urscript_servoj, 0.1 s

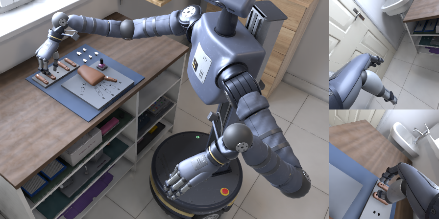R joints 57 35 -28 64 67 -76 -32, 685 -307 85, 3 4 -100, 78 63 5, 22, tips 15 28 124, 24 65 125, 6 65 125, -10 41 66, -21 39 59. L joints -27 67 67 127 83 -97 16, 350 458 232, 0 0 -100, -100 0 0, 96, tips 15 12 123, 21 -106 124, 4 -106 125, -13 -107 122, -28 -104 102. Torso joints 578. Base. Camera 622 866 1032, -27 -63 -73, -95 31 8
servoj([0.9973, 0.6147, -0.4958, 1.1139, 1.1779, -1.3265, -0.5533]) # right
rq_move(195) # right
set_thumb([0.015, 0.028, 0.124]) # right
set_index([0.024, 0.065, 0.125]) # right
set_middle([0.006, 0.065, 0.125]) # right
set_ring([-0.010, 0.041, 0.066]) # right
set_little([-0.021, 0.039, 0.059]) # right
servoj([-0.4669, 1.1721, 1.1742, 2.2134, 1.4497, -1.6973, 0.2707]) # left
rq_move(0) # left
set_thumb([0.015, 0.012, 0.123]) # left
set_index([0.021, -0.106, 0.124]) # left
set_middle([0.004, -0.106, 0.125]) # left
set_ring([-0.013, -0.107, 0.122]) # left
set_little([-0.028, -0.104, 0.102]) # left
set_torso([0.578])
set_base([0.000, 0.000, 0.0000])

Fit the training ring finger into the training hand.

servoj([1.0924, 0.5235, -0.5213, 0.8626, 1.1295, -1.2518, -0.6382]) # right
rq_move(198) # right
servoj([-0.4667, 1.1722, 1.1746, 2.2133, 1.4508, -1.6981, 0.2711]) # left
set_base([0.000, 0.000, 0.0002])
